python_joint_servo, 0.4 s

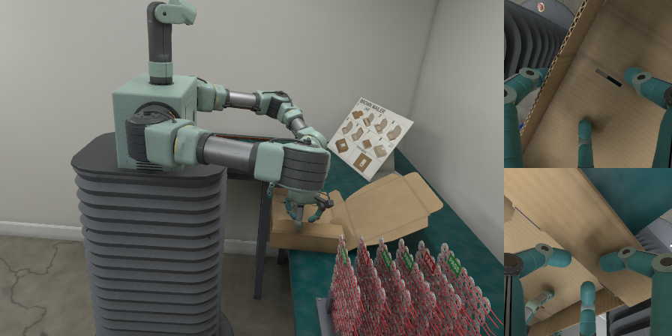R joints 93 26 -106 111 -120 82 50, 450 -64 64, 6 10 -99, -97 -22 -8, 36, tips 0 -29 136, 20 11 131, -23 13 135. L joints 83 28 -100 99 -119 107 93, 416 132 27, -29 9 -95, 54 84 -8, 85, tips 0 53 146, 44 -25 146, -40 -28 146. Torso joints 340. Base. Camera 267 -1028 661, 2 91 -41, 100 1 7
right.servo_j([1.616, 0.457, -1.850, 1.942, -2.099, 1.434, 0.866])
right.gripper.move(0.036)
right.move_thumb(0.000, -0.029, 0.136)
right.move_index(0.020, 0.011, 0.131)
right.move_middle(-0.023, 0.013, 0.135)
left.servo_j([1.443, 0.485, -1.743, 1.732, -2.069, 1.867, 1.631])
left.gripper.move(0.085)
left.move_thumb(0.000, 0.053, 0.146)
left.move_index(0.044, -0.025, 0.146)
left.move_middle(-0.040, -0.028, 0.146)
torso.move(0.340)
base.move(0.000, 0.000, 0.000)

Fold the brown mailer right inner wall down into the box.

right.servo_j([1.591, 0.458, -1.812, 1.919, -2.152, 1.494, 1.158])
right.gripper.move(0.075)
right.move_thumb(0.000, -0.043, 0.147)
right.move_index(0.045, 0.026, 0.149)
right.move_middle(-0.037, 0.022, 0.147)
left.servo_j([1.440, 0.473, -1.759, 1.712, -2.079, 1.868, 1.619])
left.gripper.move(0.070)
left.move_thumb(0.000, 0.053, 0.147)
left.move_index(0.025, -0.012, 0.143)
left.move_middle(-0.044, -0.026, 0.147)
